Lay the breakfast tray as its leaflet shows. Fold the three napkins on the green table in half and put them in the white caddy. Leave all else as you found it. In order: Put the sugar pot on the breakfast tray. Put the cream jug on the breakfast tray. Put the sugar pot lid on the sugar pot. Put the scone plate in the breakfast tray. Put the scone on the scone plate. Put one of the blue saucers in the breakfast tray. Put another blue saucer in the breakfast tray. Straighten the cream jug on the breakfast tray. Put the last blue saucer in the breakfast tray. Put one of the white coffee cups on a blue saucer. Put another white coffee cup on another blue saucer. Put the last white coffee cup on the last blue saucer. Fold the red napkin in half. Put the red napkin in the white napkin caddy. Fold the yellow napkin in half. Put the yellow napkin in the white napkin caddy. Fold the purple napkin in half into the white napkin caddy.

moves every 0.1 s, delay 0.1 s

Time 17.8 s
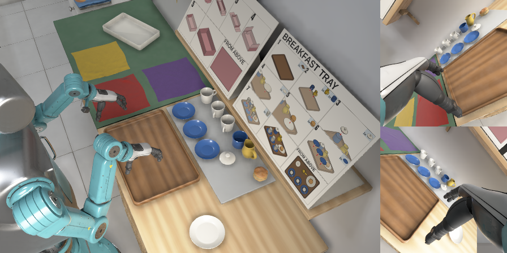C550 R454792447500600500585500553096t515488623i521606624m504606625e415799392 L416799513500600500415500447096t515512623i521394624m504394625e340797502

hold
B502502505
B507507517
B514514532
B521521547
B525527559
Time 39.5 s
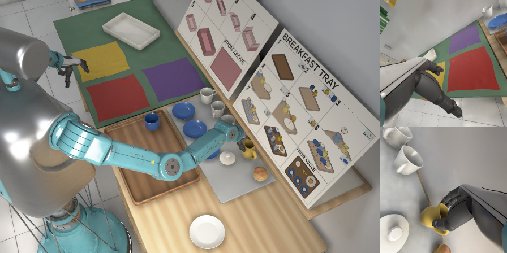C550 R555829497527596491563489577041t515519625i522573626m504576625e476774433 L372799564500600500444500417096t515512623i521394624m504394625e307797523

hold
Rt501519496i500486497m500493499
Rt501516497i500488498m500494499
Rt501513497i499490498m500496499
Ri499491498
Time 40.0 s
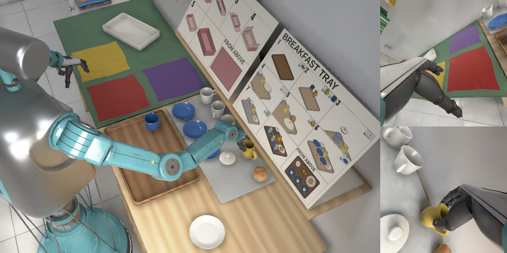C550 R555829497527596491563489577037t515520625i522571626m504574625e476774433 L372799564500600500444500417096t515512623i521394624m504394625e307797523

hold
hold
R500497500
R499494500
R498487500
R496481500
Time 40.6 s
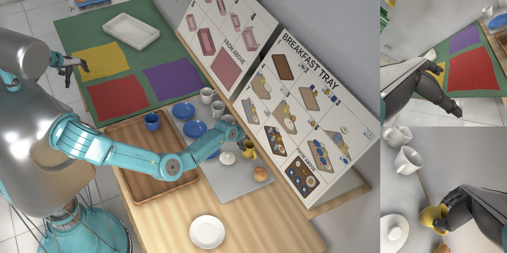C550 R554829497527596491563489577038t515520624i521571626m504574625e476774432 L372799564500600500444500417096t515512623i521394624m504394625e307797523

R492477502t501516497i499490498m500495499
R486479503t502518496i499488497
R477484504t502520496i499487497m500494498
R470489506i500487497
R464493507
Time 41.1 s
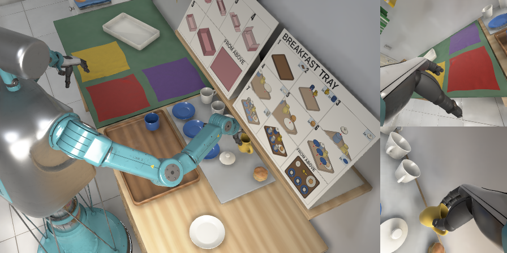C550 R548819498527596491563489577037t515520624i521571626m504574625e476775426 L372799564500600500444500417096t515512623i521394624m504394625e307797523

R460496507
R458498507
R458499507
R458500507
R458501507
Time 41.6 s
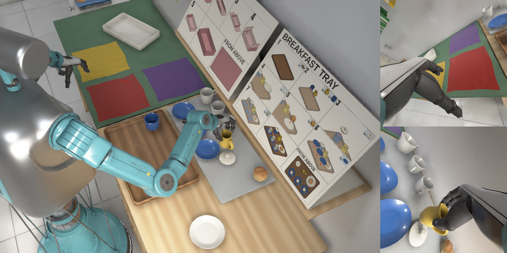C550 R528817501527596492563489577037t516521624i522571626m504574625e471781420 L372799564500600500444500417096t515512623i521394624m504394625e307797523

R458500507e490509497
R458500507
R458500507
R458500507
R458500507
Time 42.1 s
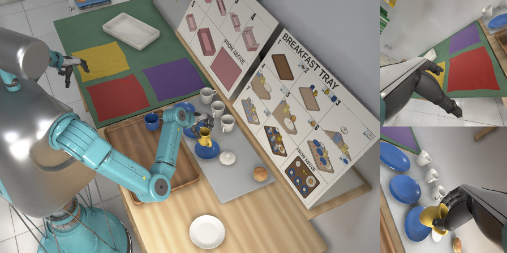C550 R509818504527596492563489577037t516521625i522571626m504574625e465786419 L372799564500600500444500417096t515512623i521394624m504394625e307797523

R458500507
R458500507
R458501507
R458500507
R459501507t500519496
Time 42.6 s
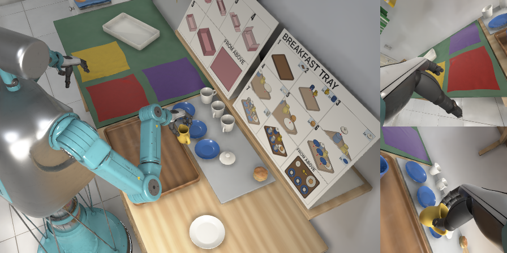C550 R485818508527596492563489577037t516521625i522571626m504574625e456793422 L372799564500600500444500417096t515512623i521394624m504394625e307797523

R464504506
R470508505
R478512504
R485516503e493504500
R490517502
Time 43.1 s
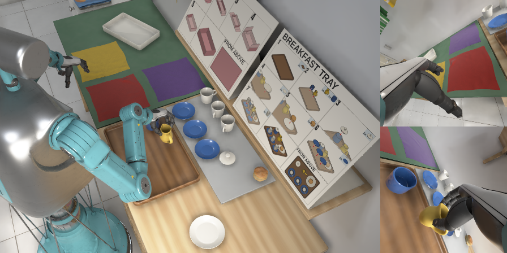C550 R468821510527596491563489577037t515520625i522570626m504574625e448798426 L372799564500600500444500417096t515512623i521394624m504394625e307797523

R494516501
R496512501
R498507500
R499503501
hold
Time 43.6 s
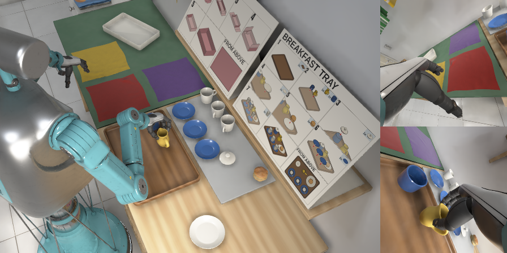C550 R464829511527596491563489577037t515520625i522570626m504574625e446799425 L372799564500600500444500417096t515512623i521394624m504394625e307797524

hold
hold
hold
hold
R500501500
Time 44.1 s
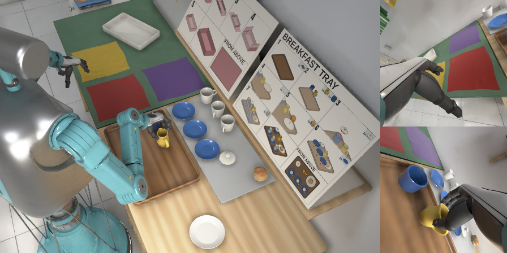C550 R464829511527596491563489577037t515520625i522570626m504574625e445799425 L372799564500600500444500417096t515512623i521394624m504394625e307797523

hold
R499502499
hold
R500501500
R500501500
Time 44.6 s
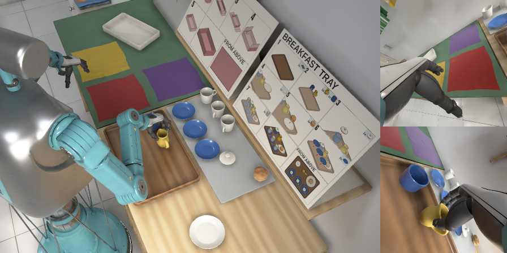C550 R464830511527596491563489577037t515520625i522570626m504574625e445799425 L372799564500600500444500417096t515512623i521394624m504394625e307797523

R500501500
R500501500
R500502500
hold
R500499500
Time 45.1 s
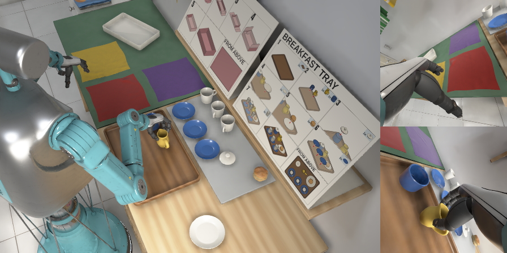C550 R464830511527596492563489577037t515520625i522570626m504574625e445799425 L372799564500600500444500417096t515512623i521394624m504394625e307797523

hold
hold
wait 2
R500500500t502520496i499487497
Rt502518496i499489497m501495499
Rt501508499i499495499m500498500
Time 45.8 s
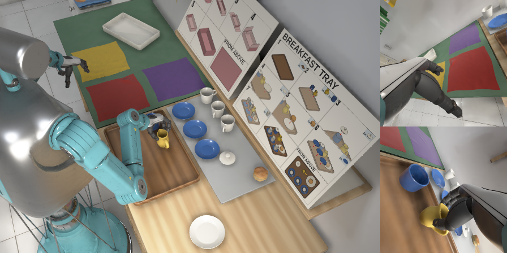C550 R464830511527596491563489577037t515520625i521570626m504574625e445799425 L372799564500600500444500417096t515512623i521394624m504394625e307797523

Rt499500500i501500500m499500500
Rt500499500i500501500m500501500
Rt500499500i500501500m500502500
Rt500498500i500502500m500502500
Rt500496500i500504500m500504500
Rt500491500i500512500m500509500
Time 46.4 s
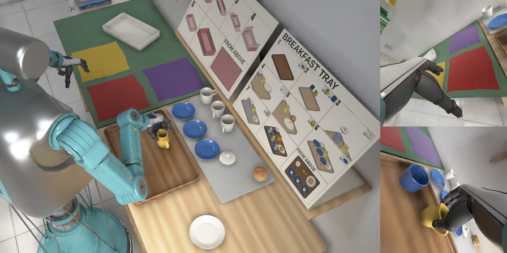C550 R464830511527596491563489577042t515518625i522573626m504576626e445799425 L372799564500600500444500417096t515512623i521394624m504394625e307797523

Rt500493500i499512500m500507500
Ri500506500m500503500
hold
hold
R500496500
R500491500
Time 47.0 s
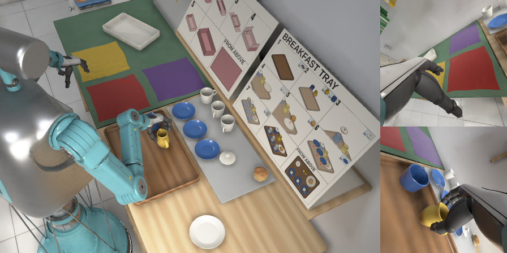C550 R464830511527596491563489577059t515510625i522584626m504583626e445799425 L372799564500600500444500417096t515512623i521394624m504394625e307797523

R500483500
R501478500
R501480500
R501486500
R501493501
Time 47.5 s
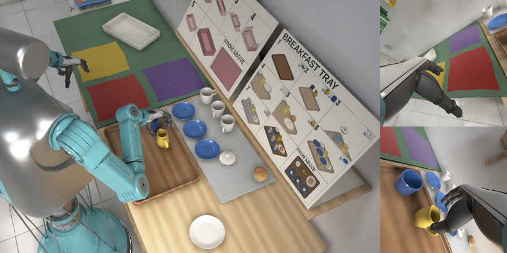C550 R464822511527596492563489577058t515510625i522584626m504583626e446798427 L372799564500600500444500417096t515512623i521394624m504394625e307797523

hold
R500500500
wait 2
R504500499500500501500t500505500i499496500m500495500
R510500497501500502500i499490500
R519500493501500503500i500496500m500495500
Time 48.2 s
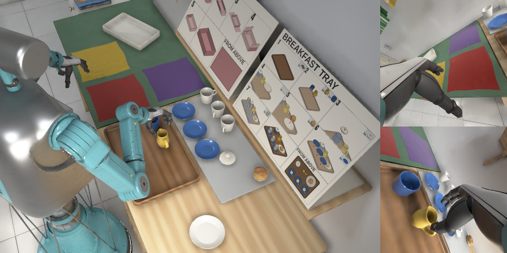C550 R465820511526596491563490577057t515511625i521583626m504582626e447798427 L372799564500600500444500417096t515512623i521394624m504394625e307797523

R527500490501499503500t500504500i500495500m500495500
R535500488501499504500t500504500
R540501486502500505500t500504500
R542501485502500506500t500504499i500496499m500498499e522485479
R543501485502499505500t500502500i500499500m500499500
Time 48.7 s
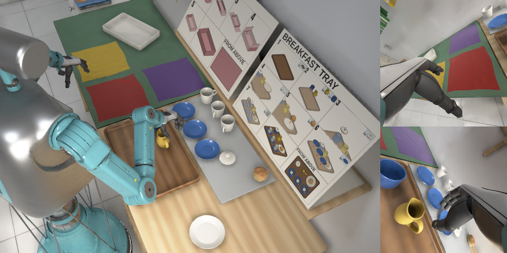C550 R479821506520598494563492577042t515518625i521575626m504575626e454794420 L372799564500600500444500417096t515512623i521394624m504394625e307797523

R543503486502500505500
R542506487502500505500i500501500
R542508488502500505500
R543509488502500504500
R543510489501500504500
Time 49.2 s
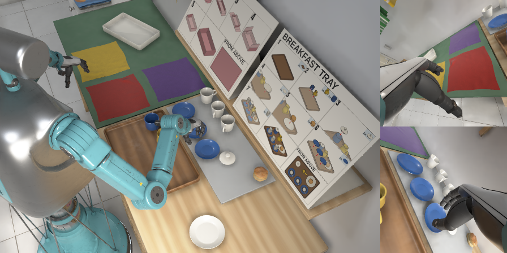C550 R499823500511599496563496577040t515519625i521574626m504574626e463787412 L372799564500600500444500417096t515512623i521394624m504394625e307797523

R542510489501500504500
R541511489502500504500
R540511489502500504500
R536512490502500503500
R531514492501500502500
